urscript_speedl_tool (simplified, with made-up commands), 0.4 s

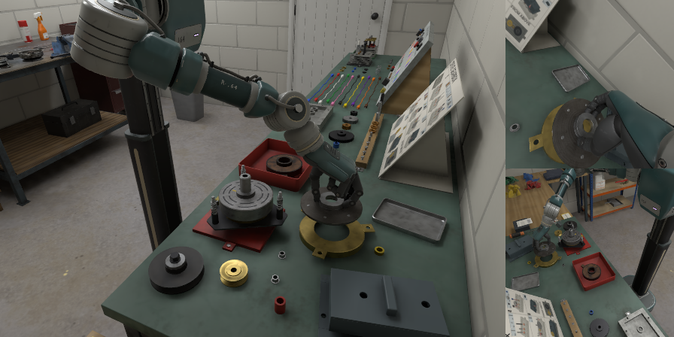R 163 429 598, 0 100 1, 97 0 -23, 43, tips 15 15 125, 24 73 126, 5 73 125, -10 42 56, -22 42 51. Base. Camera 534, -1 51 86, 100 2 0

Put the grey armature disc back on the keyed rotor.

speedl(in_tool([0.003, -0.171, -0.127, 0.02, 0.01, 0.00]), a=5)
rq_move(180)
set_thumb([0.000, 0.000, 0.000])
set_index([0.000, 0.000, 0.000])
set_middle([0.000, 0.000, 0.000])
set_ring([0.000, 0.000, 0.000])
set_little([0.000, 0.000, 0.000])
set_base([0.000, 0.000, 0.000])
